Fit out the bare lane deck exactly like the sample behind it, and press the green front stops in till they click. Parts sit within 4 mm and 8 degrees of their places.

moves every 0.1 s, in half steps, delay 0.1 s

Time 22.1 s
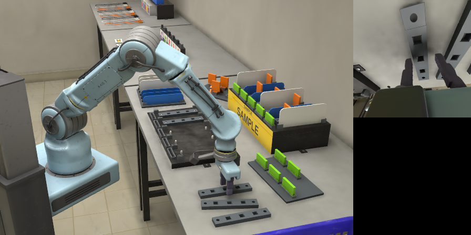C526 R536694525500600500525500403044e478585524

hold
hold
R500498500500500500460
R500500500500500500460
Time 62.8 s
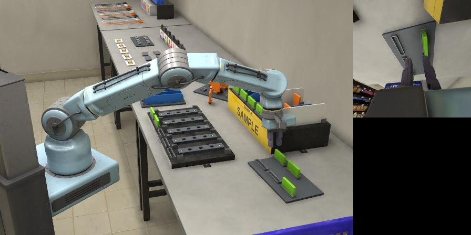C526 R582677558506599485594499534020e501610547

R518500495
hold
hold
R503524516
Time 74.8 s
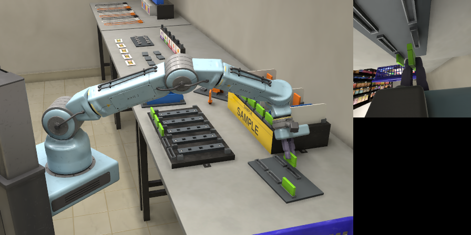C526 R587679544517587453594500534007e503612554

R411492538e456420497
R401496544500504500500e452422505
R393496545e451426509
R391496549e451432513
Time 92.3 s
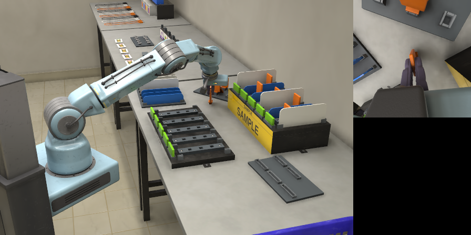C526 R534684693505594534599500486006e492615607

hold
R496468494
R489438483500496500500
R471440456500486500500
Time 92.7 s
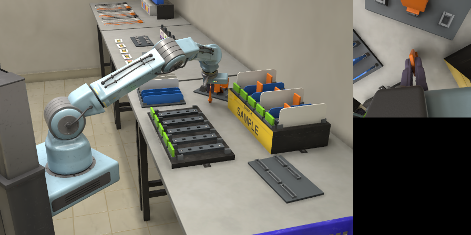C526 R533677691505594535599500487006e491611605

R450468431500478500500
R440478412500474500500e502432402
R434480405500470502500
R432482401500468502500
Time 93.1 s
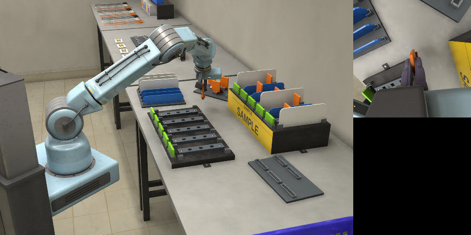C526 R523672677500594535600499503006e491599591

R430482401500468502500
R441498418500474500500
R460520443500482500500
R478524470500490502500
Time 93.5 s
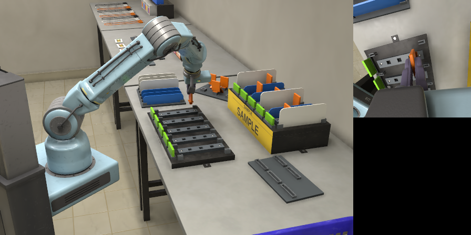C526 R509671657493594534597499524006e488588570

R493510489
hold
hold
R500508500
R498518502498500500500
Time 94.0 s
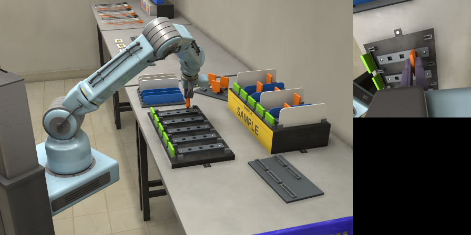C526 R508672655491594534597500526006e489589569

R498530502
R498534502
R500524500
hold
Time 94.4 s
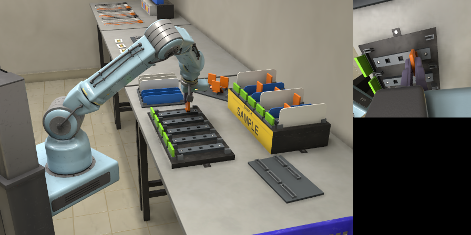C526 R508679656491594533597500526006e490591571

hold
R500502500500500500514
hold
R500500500
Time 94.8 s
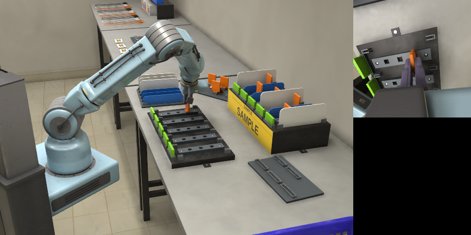C526 R508679656491594533597500526010e490591571

hold
hold
hold
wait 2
R500464504e491488491
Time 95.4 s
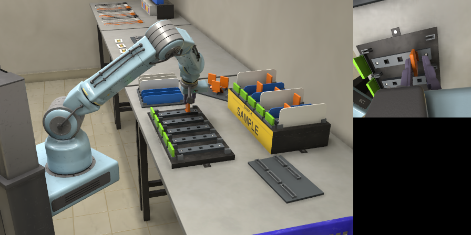C526 R508679656491594533597500526020e490591571

R505434516502506498532e480476493
R520446555510524497500
R538476599516542497500
R546496617518550497500
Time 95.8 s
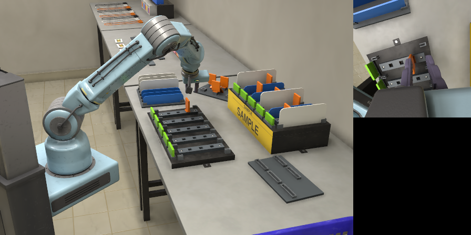C526 R511669664497592539599498514032e488588572

R548498621520552495500
R550502620520552495500
R550504622520552495500
R550502620520552493500
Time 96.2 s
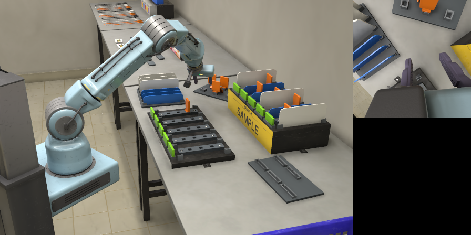C526 R523669693519585550595497470052e483593599

R548500615520550493500
R541502601518544495500
R533502578514536495500e473550578
R519500543508520497500e485532545
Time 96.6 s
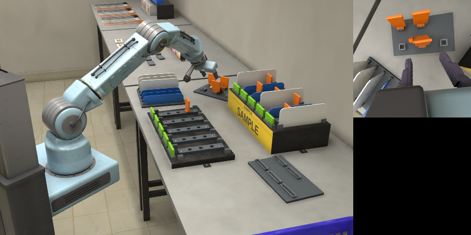C526 R532669715538577551581500441052e476603620

R507502516502508498500e493512518
Re498500502
hold
R502504500
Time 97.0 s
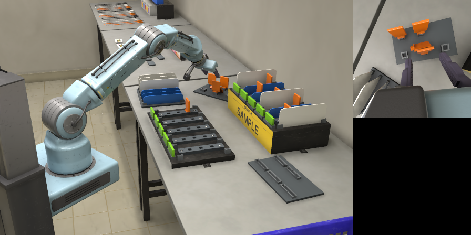C526 R533669717540576551579500438052e475605622

R514512507500498500500
R525522518500496500500
R531528520500496500500
R527526518502496500500
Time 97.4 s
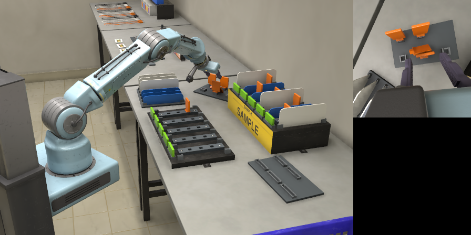C526 R537673720539577551580500440052e478613625

R517528509
R508534503
R502534500
R502532498
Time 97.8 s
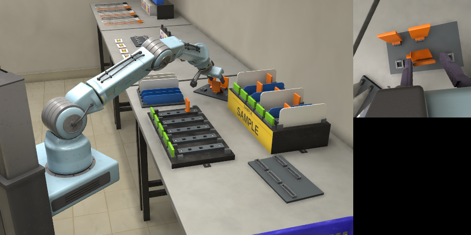C526 R539680721538576552581500441052e480619626

R502518498
hold
hold
R500502500500500500460
R500502500500500500460
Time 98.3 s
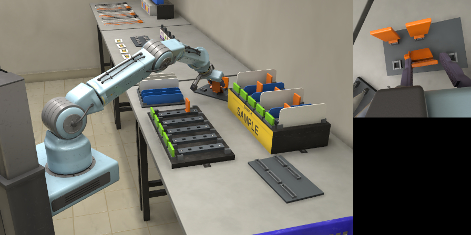C526 R540682721538576552581500441052e480620626

R500500500498500500460
R500500500498500500460
R500500500500500500490
R500500500500500500490
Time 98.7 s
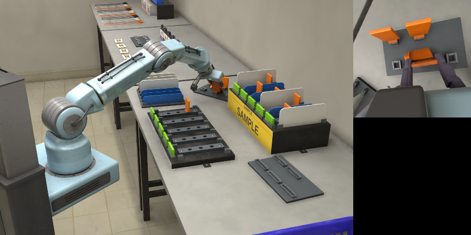C526 R540682721538576552581500441043e480621626

R500500500500500500490
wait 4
R497500486500484500500
R492500473500466500500
R490500463500458502500
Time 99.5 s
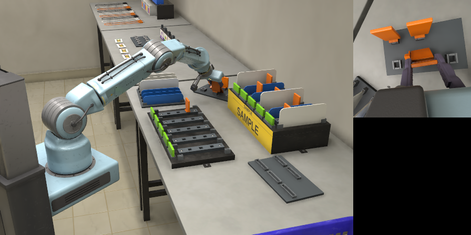C526 R539682719534576555585500448043e484619621

R488500465500456502500
R488502465498456500500
R488500465500454500500
R486500465500454500500
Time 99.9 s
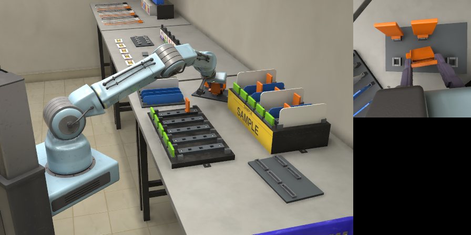C526 R537682712515576563597500476043e494622608

R488500465500456500500
R488500467500456500500
R488500465500454500500
R488500465500456500500
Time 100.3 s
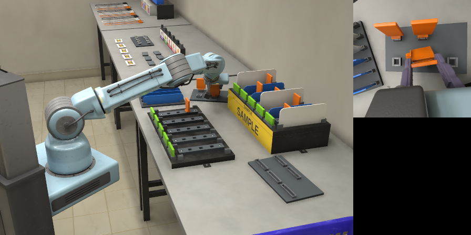C526 R534682704494576564600500509043e500628600

R490500469500462500500
R493500482500476500500
R498500494
hold
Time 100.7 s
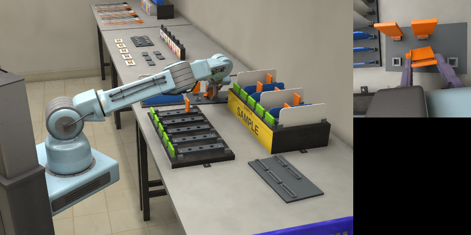C526 R533682699480576562595500530043e501631598

hold
R498466500500500500500
R496436494498504500500
R485432477496518500500e495432462
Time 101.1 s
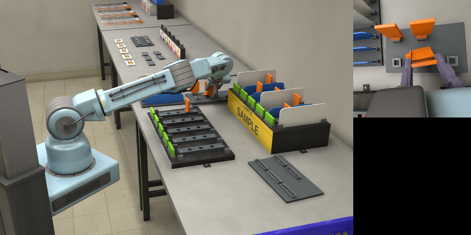C526 R533678699480576561595500530043e501630598

R477458456492530499500e494416437
R471470448490536501500e484406439
R464470441488544501500e465390450
R458476433486550501500
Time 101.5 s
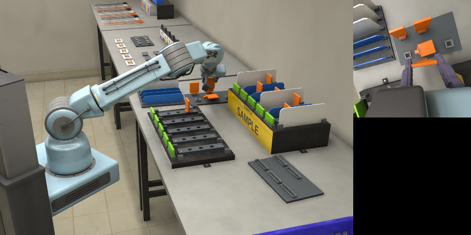C526 R526667688497581559600502503043e497606585

R455476425486554501500
R453480425488556501500
R451484423490558501500
R457488429494554500500
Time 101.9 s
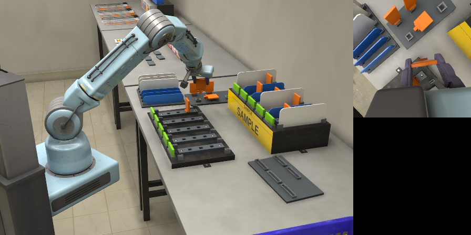C526 R516663672519585548592501462043e477579583

R464492441498546498500
R469496450500540496500
R471498452500536496500
R475498458500532496500
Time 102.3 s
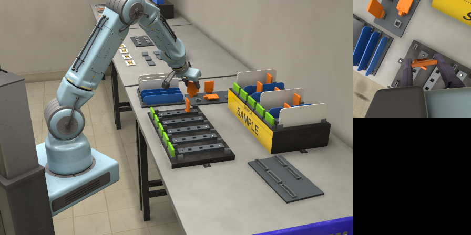C526 R509662659535585540576499435043e456565588

R480500469500524496500
R484502475502520496500
R485502477502518496500
R485502477502518496500
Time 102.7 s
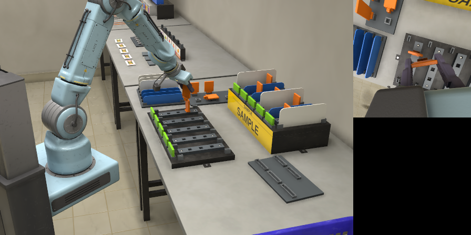C526 R505662653544583535564498423043e442562595

R485502477502518496500
R486502475502518496500
R486502475502518496500
R486504475502520496500
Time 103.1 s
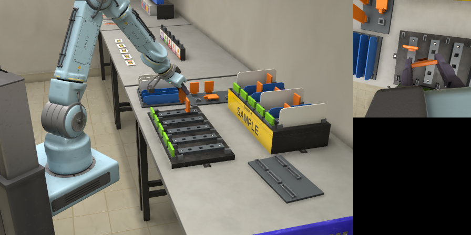C526 R502663648550581530553499415043e431561602

R486508473502522496500
R484510471502522494500
R482510469504522494500
R482510471504522494500
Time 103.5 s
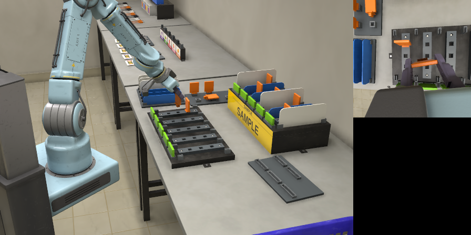C526 R498665642557579524539499408043e418563611

R484514471502522494500
R487530477502516496500
R491544485502510498500
R497532492
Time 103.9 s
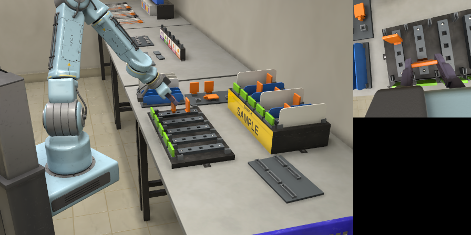C526 R495671637562576518527501404043e411570621

R498512496500502500500
hold
hold
R500504504
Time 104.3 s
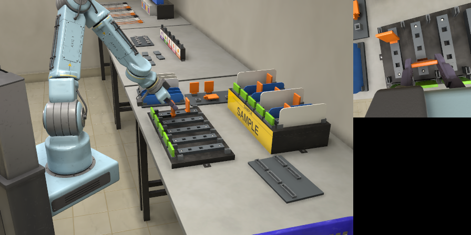C526 R495672636562576518526501404043e411571623

R500510506498500500500
R500514504
R500514500
R500516500
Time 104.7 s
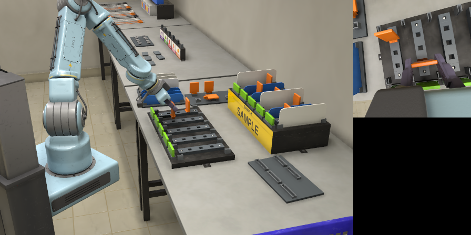C526 R495675637562576517526500403043e412573625

R500520500
R498522500
R500520500
R500512500
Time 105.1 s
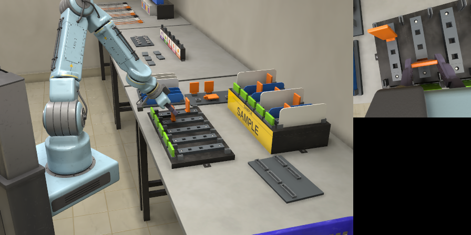C526 R495679637562576517526500403043e412577630

R500504500
hold
hold
R500502502500500502510
R500502504500500502509
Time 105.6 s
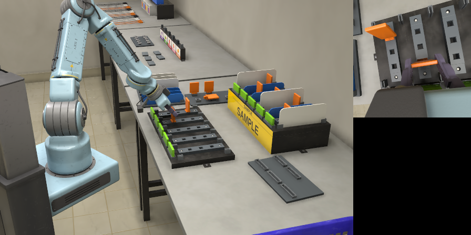C526 R495680637562576517526500404043e413577630

hold
hold
hold
hold
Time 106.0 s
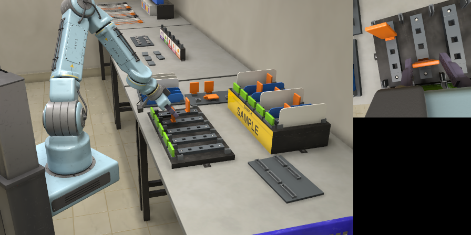C526 R495680637562577517526500404052e413577630

hold
R502462502
R503428512
R509438551500502506500
R520470598497502512468
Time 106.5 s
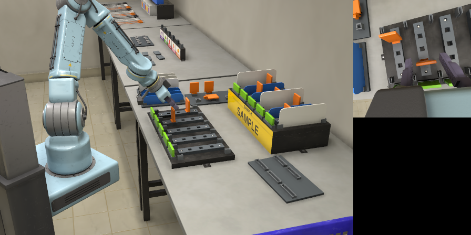C526 R496669642560578517526500403052e413569620

R528492622495502516500
R526500622495502516500
R526504624497502516500
R526504626497502516500
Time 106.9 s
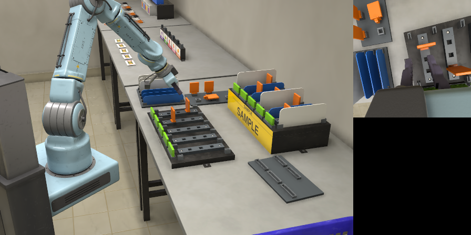C526 R501668669551585513524500403020e427573622

R524504620497502516500
R522506616497502516500
R521504604497502514500
R520504594499502512500
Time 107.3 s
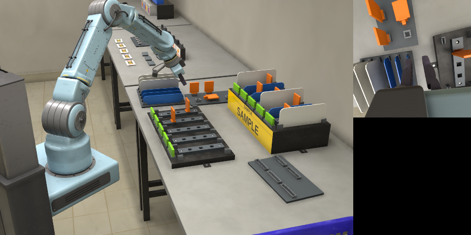C526 R506669694541591509523500403020e439586633

R518502585499502510500
R517502577499502508500
R513502571497500508500
R511500553500500506500
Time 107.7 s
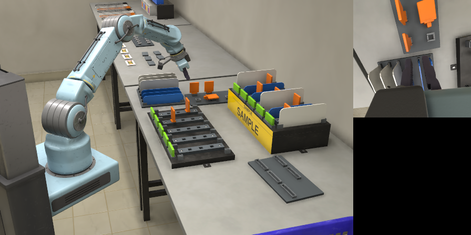C526 R509670711535594507521500402020e447603642

R506500528
R501500508
R500498500500500500500
hold
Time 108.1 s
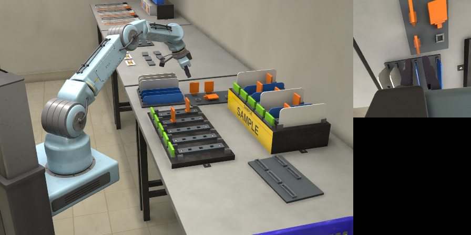C526 R510670714533594507521500402020e449608643

hold
R516510499
R530520498
R536526496500498500500
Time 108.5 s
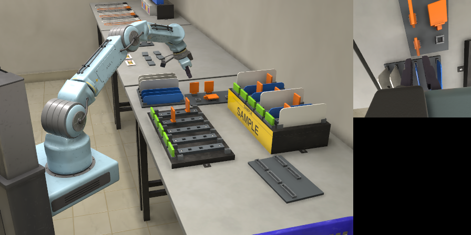C526 R514672714533594507521500402020e452611644

R530524498
R518530497
R506534498
R500532496
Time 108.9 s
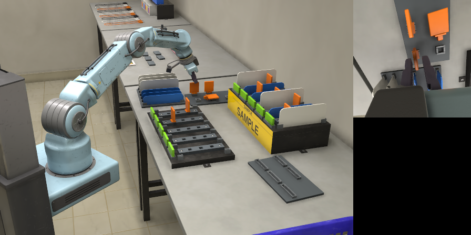C526 R518677713533594508522500402020e455615644

R500530496
R500516498
hold
R500500500
